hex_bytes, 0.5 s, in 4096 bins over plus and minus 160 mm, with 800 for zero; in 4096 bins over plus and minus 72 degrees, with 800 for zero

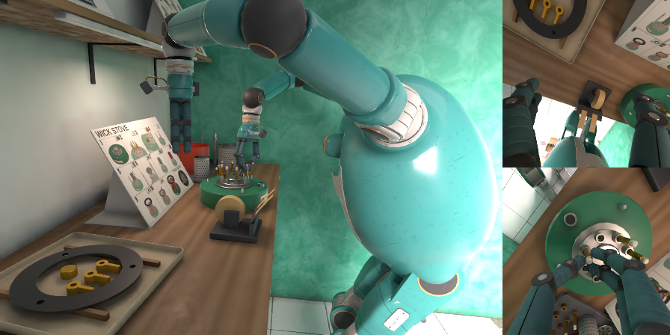R -6 265 1083, -5 99 -13, -76 -12 -64, 3, tips 0 -9 146, 12 14 148, -12 7 145. L -158 124 729, -1 100 1, -24 -1 97, 126, tips 0 75 145, 12 -74 147, -12 -74 147. Base. Camera 386, 1 24 97, 100 -4 0

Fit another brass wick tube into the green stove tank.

800800800800800800E178007B77F380080080380084680C800800800800800800000800800800800800800800800800800800800
